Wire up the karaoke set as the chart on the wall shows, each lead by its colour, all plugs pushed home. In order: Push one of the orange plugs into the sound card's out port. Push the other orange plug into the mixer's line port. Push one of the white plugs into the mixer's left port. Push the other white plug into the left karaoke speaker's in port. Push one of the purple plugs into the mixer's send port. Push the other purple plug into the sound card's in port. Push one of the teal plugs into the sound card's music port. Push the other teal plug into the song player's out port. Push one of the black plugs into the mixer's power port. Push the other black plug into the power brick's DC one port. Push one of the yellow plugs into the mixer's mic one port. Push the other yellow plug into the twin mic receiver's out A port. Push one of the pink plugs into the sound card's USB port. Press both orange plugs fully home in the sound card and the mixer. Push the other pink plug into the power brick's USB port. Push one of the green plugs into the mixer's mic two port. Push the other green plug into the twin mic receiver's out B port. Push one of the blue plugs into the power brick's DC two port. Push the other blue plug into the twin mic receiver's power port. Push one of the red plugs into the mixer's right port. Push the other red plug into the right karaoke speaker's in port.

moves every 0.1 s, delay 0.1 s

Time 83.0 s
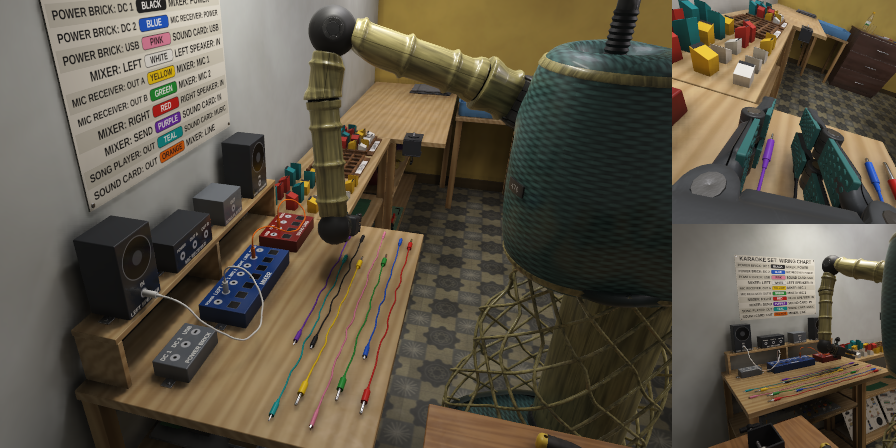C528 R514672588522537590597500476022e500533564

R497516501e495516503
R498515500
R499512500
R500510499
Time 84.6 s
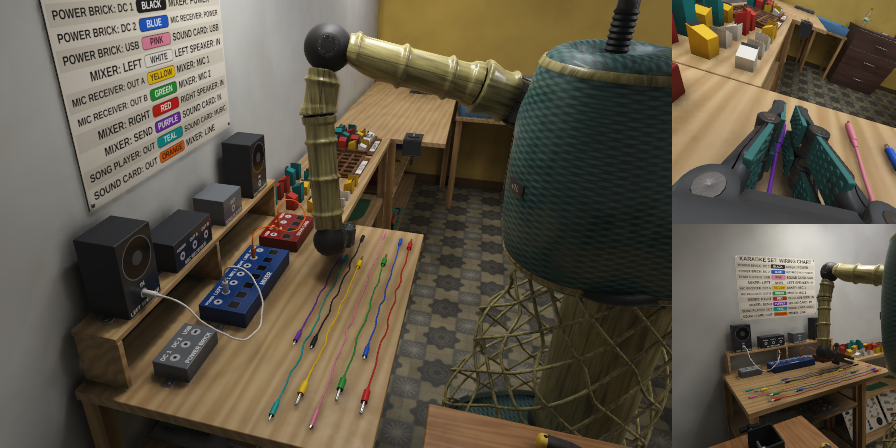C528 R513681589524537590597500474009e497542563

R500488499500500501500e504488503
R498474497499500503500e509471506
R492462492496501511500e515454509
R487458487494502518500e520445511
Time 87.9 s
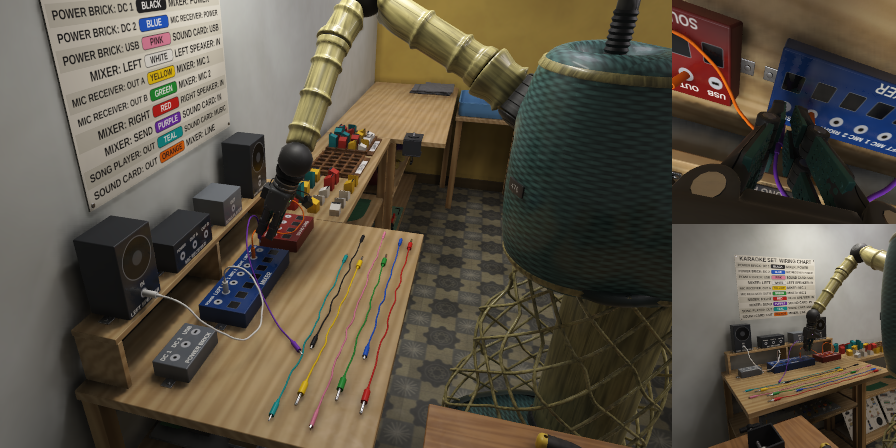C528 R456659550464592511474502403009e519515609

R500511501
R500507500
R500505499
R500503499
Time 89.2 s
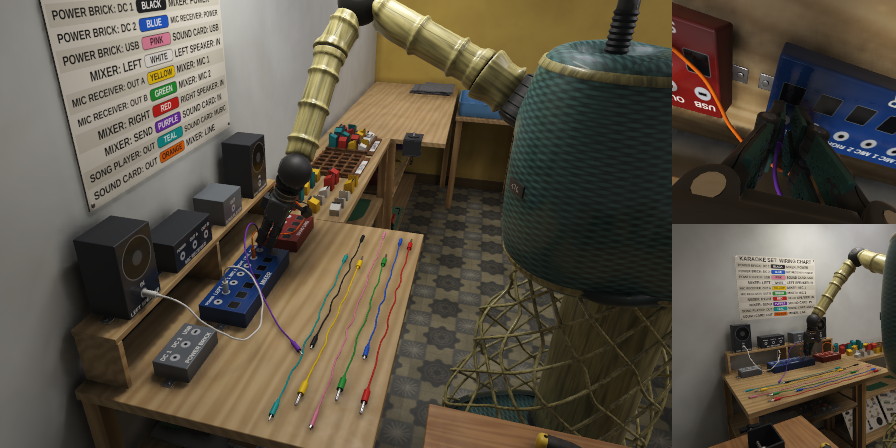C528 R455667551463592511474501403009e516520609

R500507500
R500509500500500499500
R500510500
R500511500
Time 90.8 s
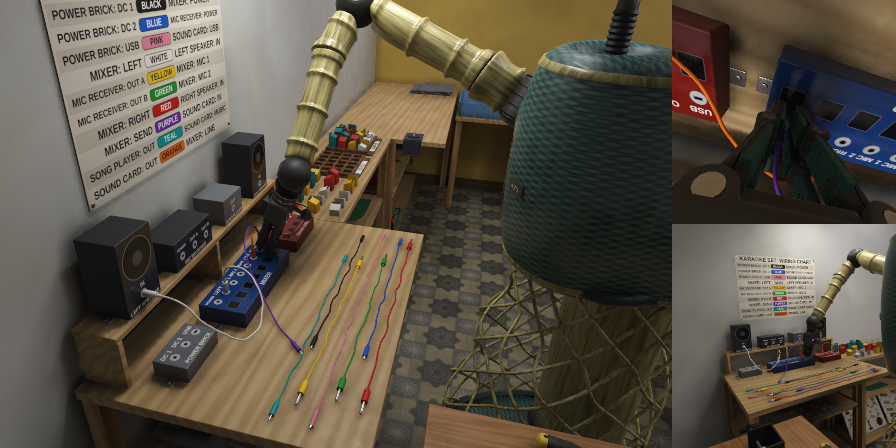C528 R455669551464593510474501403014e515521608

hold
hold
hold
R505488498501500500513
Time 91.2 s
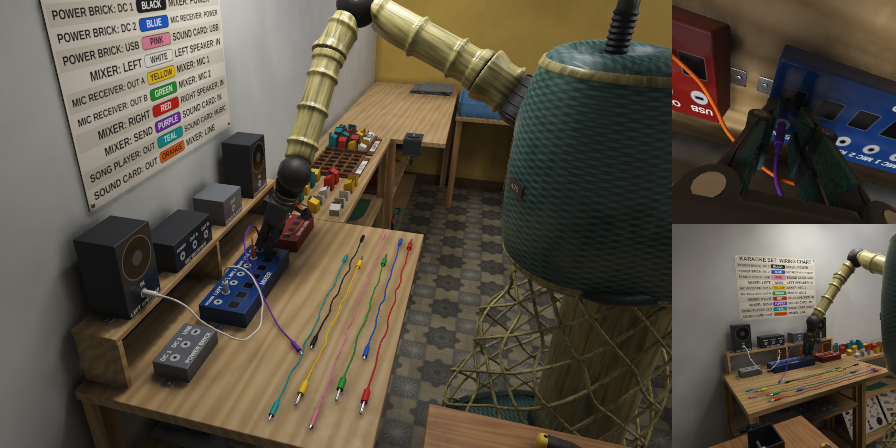C528 R455669551464593510474501403021e516521608

R510475496e511483505
R518463492500500500500
R524457488498501499500
R529458479494505494500
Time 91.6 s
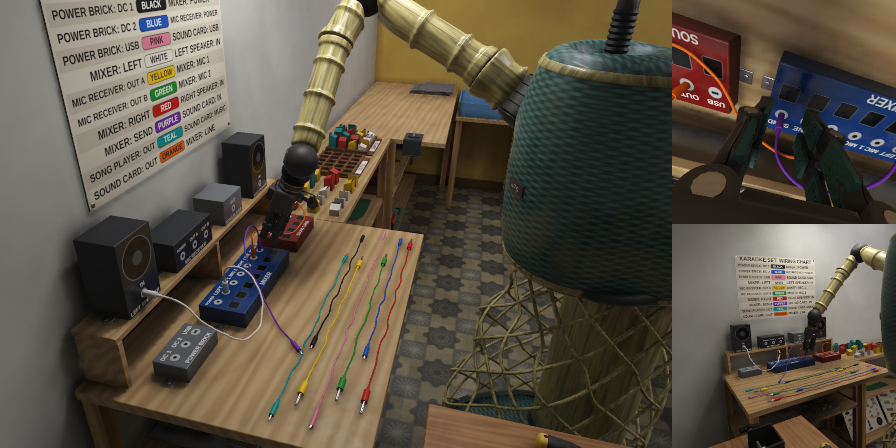C528 R461657549464593511474501403034e520514610

R532464470489509489500e519484514
R528478461484511483500e509503518
R524490455481512479500e498521519
R517499453480512476500e489537519
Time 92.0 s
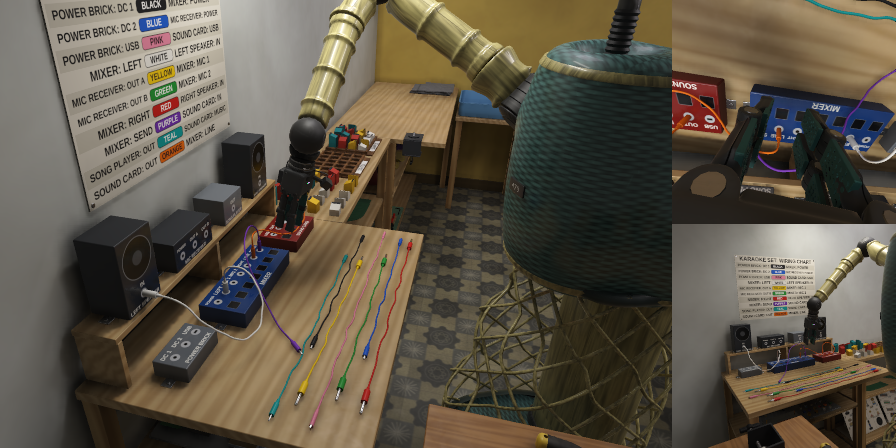C528 R472644537478598500463492407034e527507616

R512503453480512476500e485548520
R508505454479513476500e483556519
R504505456478513475500
R501506457477512475500
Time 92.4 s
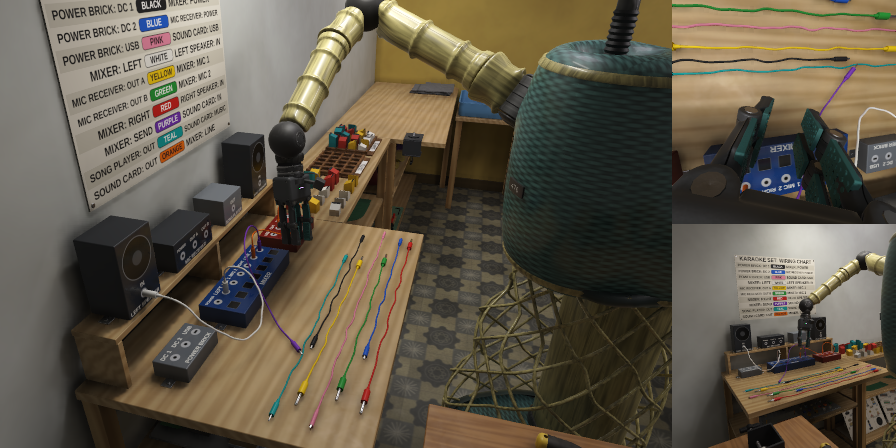C528 R479645515514594470440484422034e521525622

R499506458478511476500
R498507456478511477500e485568505
R498508454479510477500
R499512451480509478500
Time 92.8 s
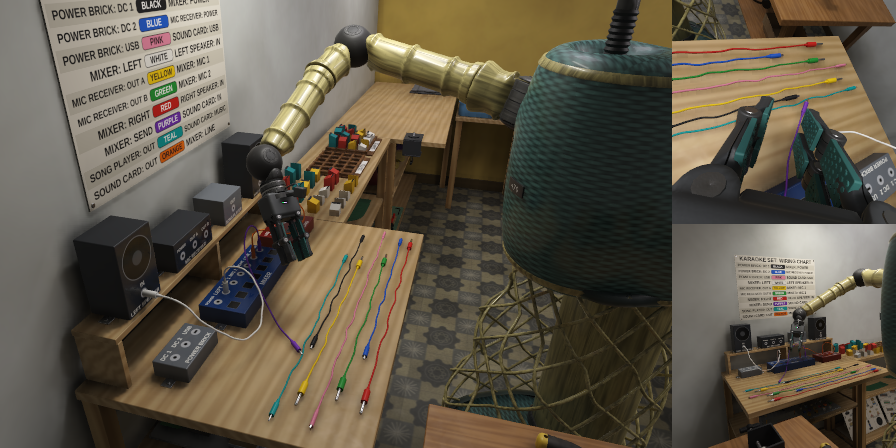C528 R479647499534575444425486435034e514550624

R500515448482508479500
R502522451485507482500e487562480
R503528456488506485500e490560479
R502535467493504491500e492550478
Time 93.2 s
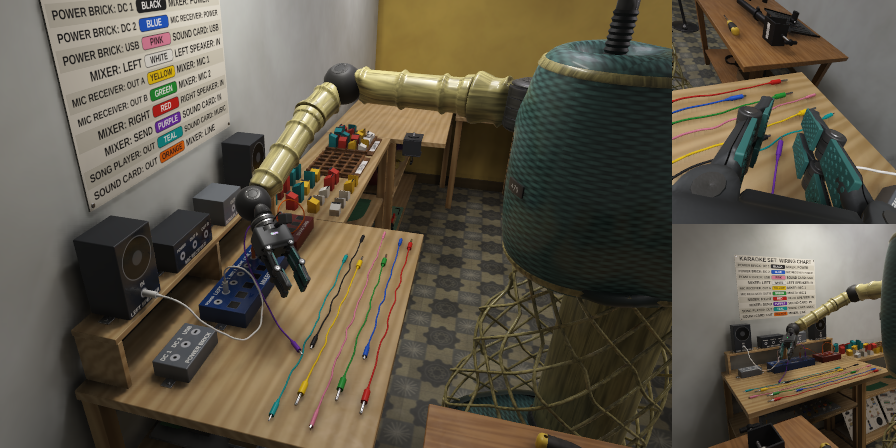C528 R480653479546547425416496446034e507575616

R501537477497503496500e495535482
R501534487
R501527494499501500500
R501515498
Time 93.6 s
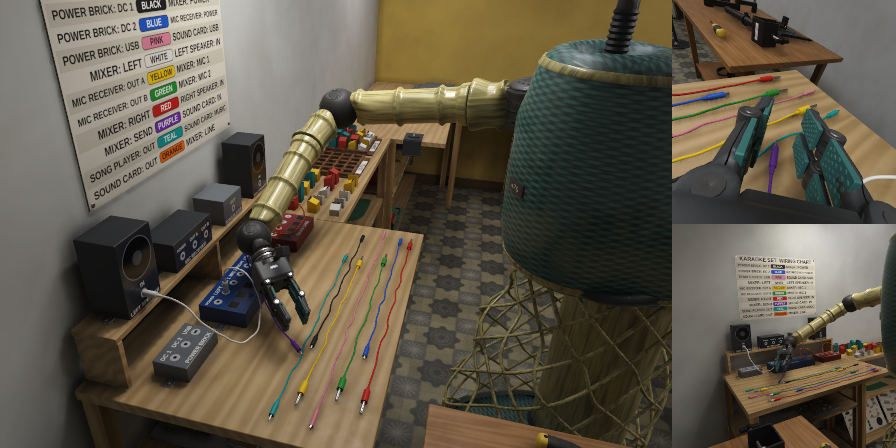C528 R480667468547538420414501449034e505591608

hold
hold
R500500500
hold
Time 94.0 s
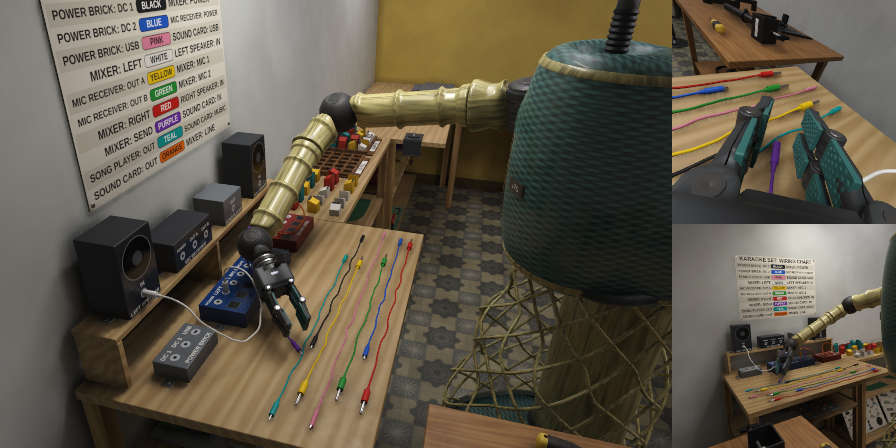C528 R481671468547537420414500449034e504593607

hold
hold
R499505500500502500485
R498510500500504500500
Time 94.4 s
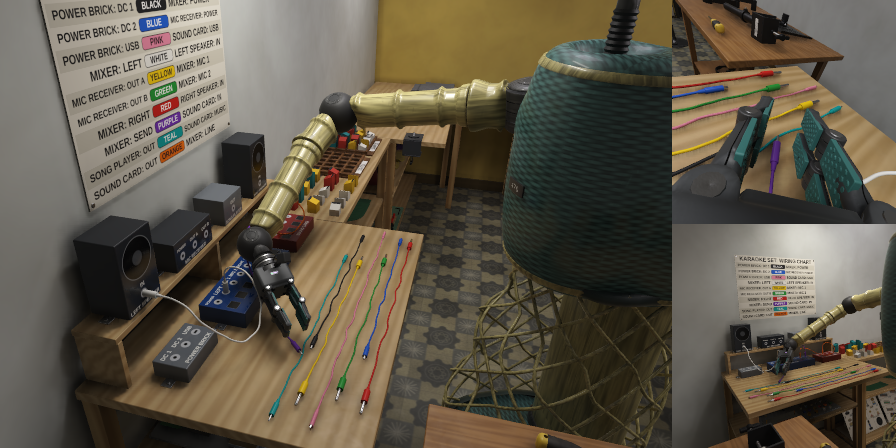C528 R480671468547538420414500450034e504593607

R499513500500505500500
R499514499500505500500
R500513499
R500511499
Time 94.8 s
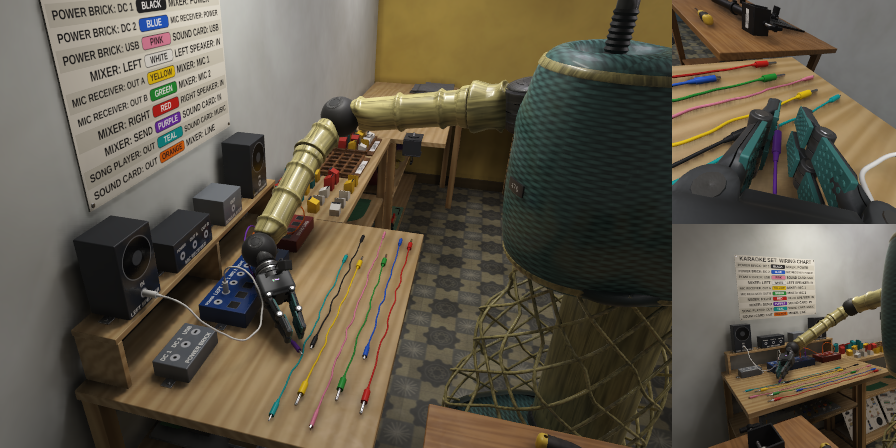C528 R480677468542538417411500455019e506596608

R500509500
R500507500
hold
hold
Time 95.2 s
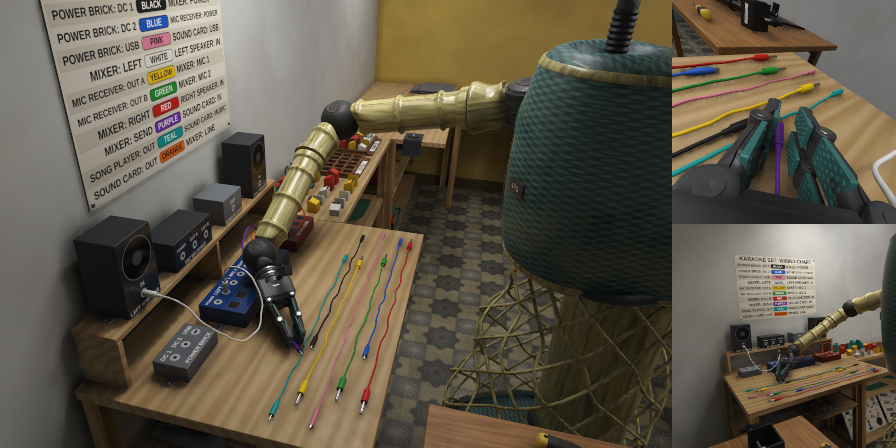C528 R480680468541537417410500456019e506599607

R500502500500501500490
R500502500500501500490
R501502500501500500491
R501502499501500500495
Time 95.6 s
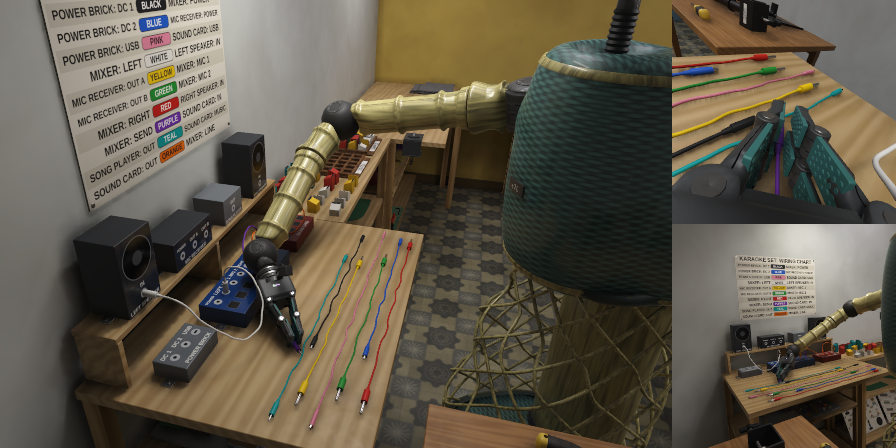C528 R479680468540537416410500456010e506599608

R501502499501500500495
R501502499500500500495
hold
hold
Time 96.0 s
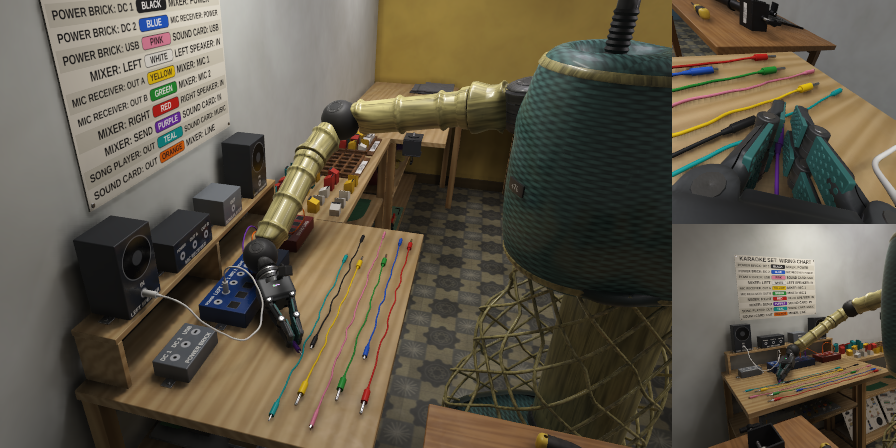C528 R479680468541537416410500456010e506599608

hold
hold
R501489502e501495505
R501475506501499501500e502482512
R501461517501497506500e504470520
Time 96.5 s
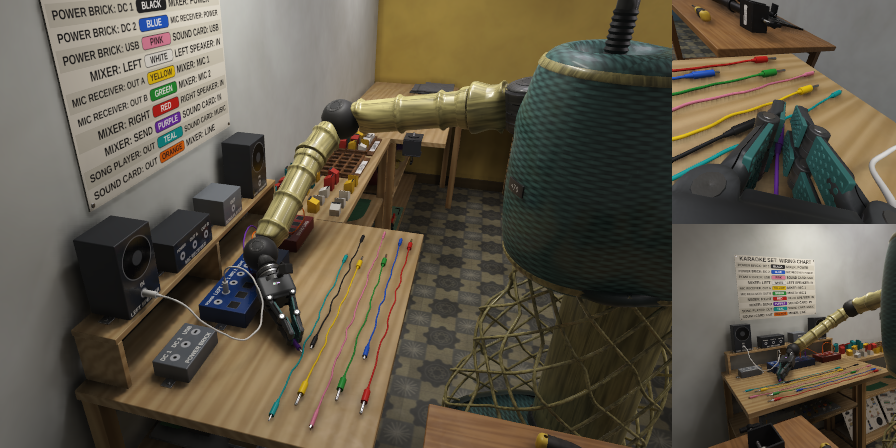C528 R480678469540537417410500456010e506598609

R503457528500494510500
R503461541501492513500
R503467549503491516500
R503473554504491517500e523463539
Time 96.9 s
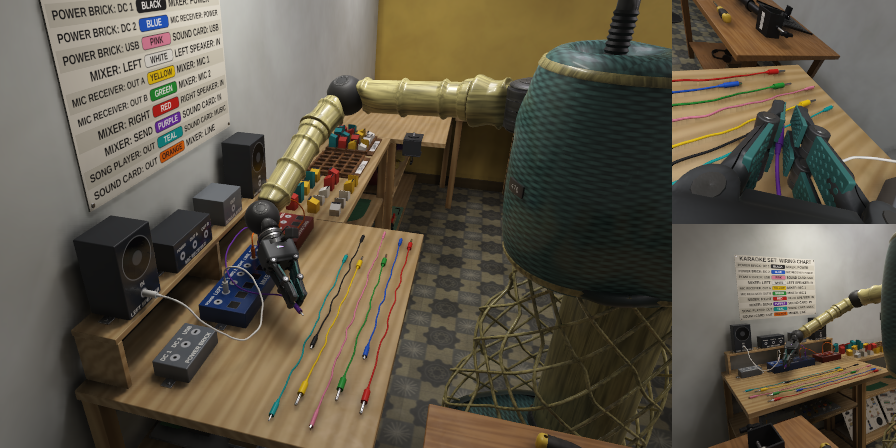C528 R480661482540545420415486449010e510584620

R505478558505492517500
R505483560507492518500e531469540
R504487561509492519500
R504490561510492519500
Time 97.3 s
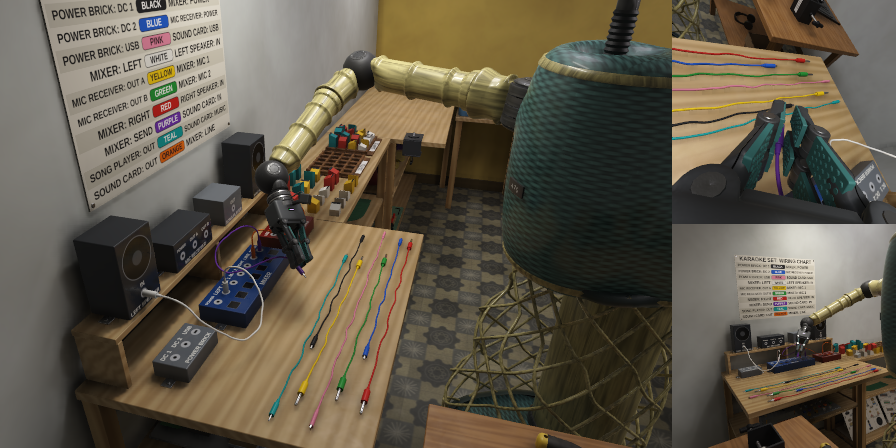C528 R482652507534561428427469439010e521569638

R505491562511492519500e538473536
R505493562513493519500e540479535
R504495562514494519500e541481532
R503497563515495520500e544485531
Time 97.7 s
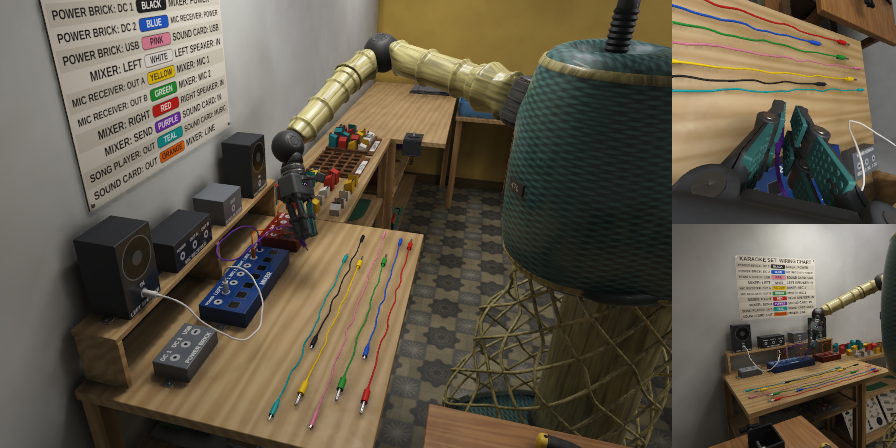C528 R483649534520579442444460427010e537558654

R503498563516495519500e545492530
R502499564518496519500e546499529
R500500563519496519500e545505527
R498500563521497519500e543510524
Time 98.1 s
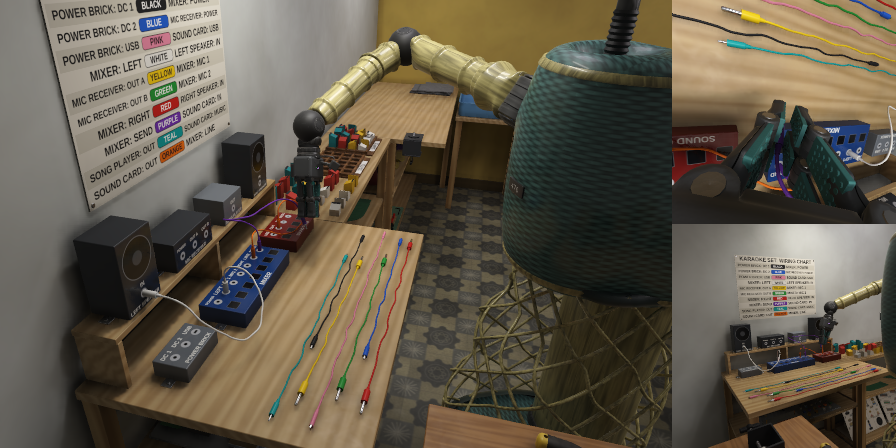C528 R484648561498592462460464416010e557555668

R495500563522498519500e541514521
R488501558524498519500e529513514
R482502552524498517500
R476509539519498512500
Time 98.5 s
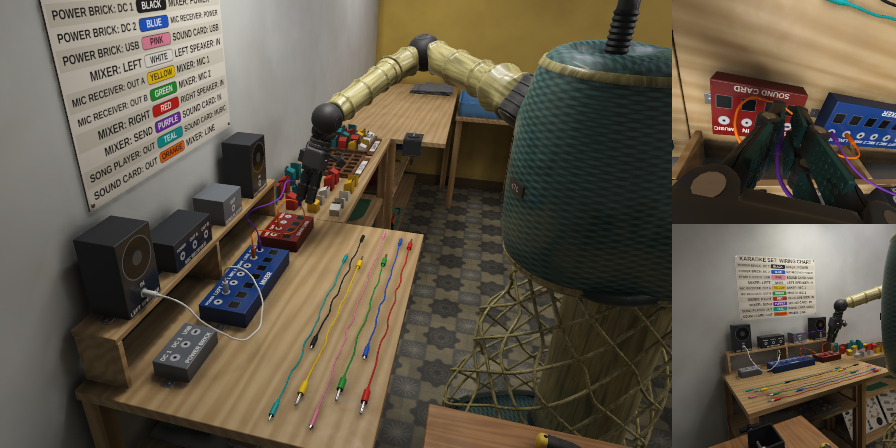C528 R480648587472595491472482406010e574561677

R473517525512499507500
R478521513
R486519505
R494512502501500501500
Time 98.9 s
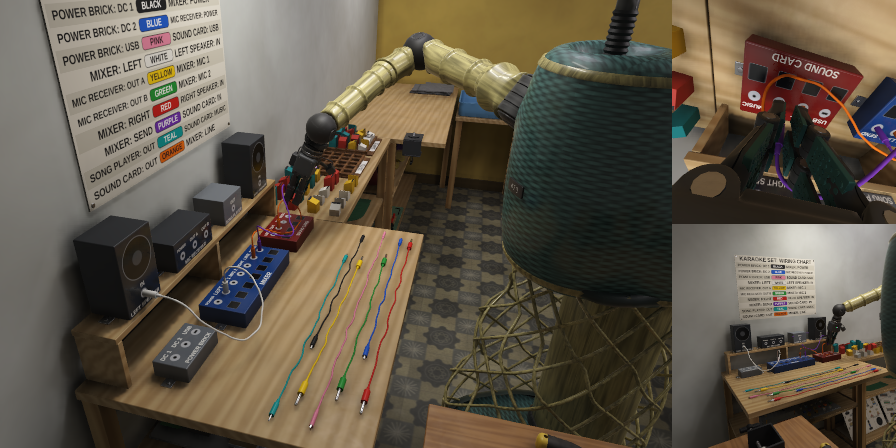C528 R471654596464593503474493404010e570560675

hold
R500500500
hold
hold
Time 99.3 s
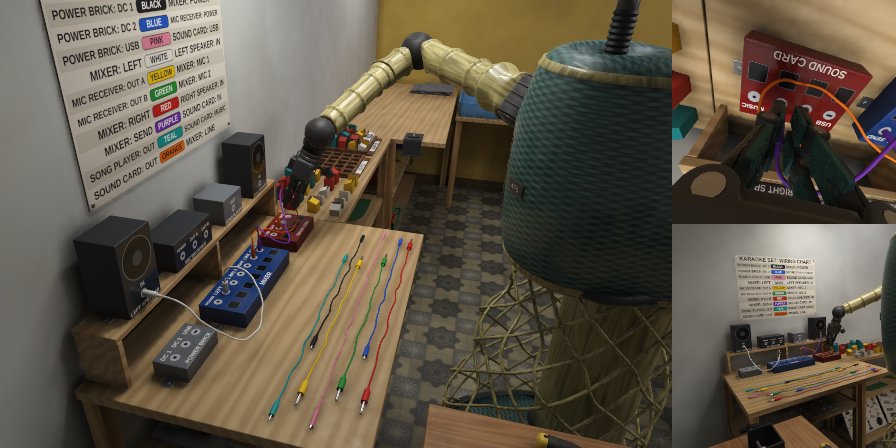C528 R469657596463593504474494404010e568559674

hold
hold
hold
hold
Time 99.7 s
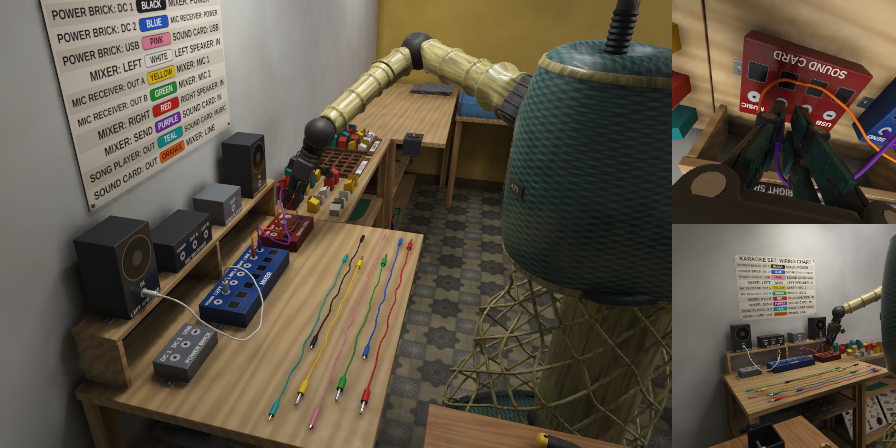C528 R469657596463593504474494404010e568559674

R499504500
R498509501501500500500
R497513501502500500500
R497514501502500500500
